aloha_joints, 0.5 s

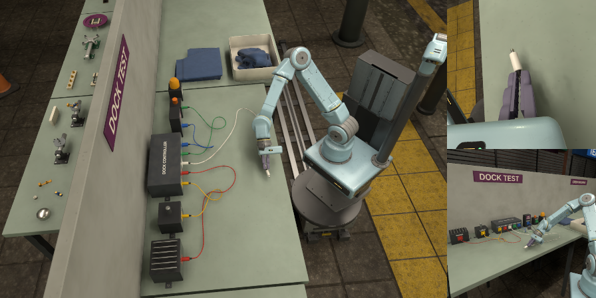R joints 81 41 68 126 24 31 66, 486 -79 41, 46 66 -60, 81 -58 -1, 4. Torso joints 387. Base. Camera 1162 559 1297, -37 -52 -77, -78 62 -5
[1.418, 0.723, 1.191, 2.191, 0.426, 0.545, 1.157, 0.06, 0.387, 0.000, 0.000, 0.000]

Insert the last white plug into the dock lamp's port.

[1.702, 0.593, 1.206, 2.132, 0.550, 0.577, 1.205, 0.00, 0.388, 0.000, 0.000, 0.000]
